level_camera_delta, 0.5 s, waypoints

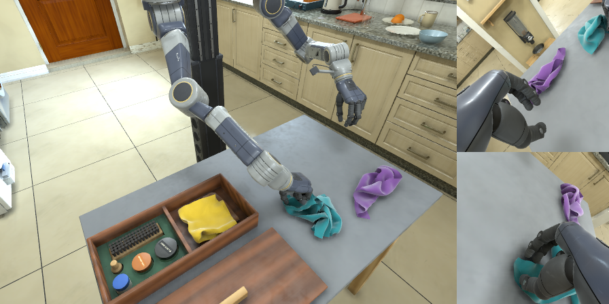R 184 638 520, 6 100 2, 89 -6 45, 26, tips 15 26 125, 24 67 125, 6 67 125, -10 40 66, -22 40 59. L 399 511 761, 5 98 -17, -29 18 94, 26, tips 15 -26 124, 23 -67 125, 6 -67 125, -10 -40 66, -22 -39 59. Base. Camera 654, -2 65 76, 100 3 0

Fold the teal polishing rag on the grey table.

R500508500497500505500t500500500i500500500m500500500r500500500l500500500 L501501499500500500501t500500500i500500500m500499500r500500500l500500499 B500500500
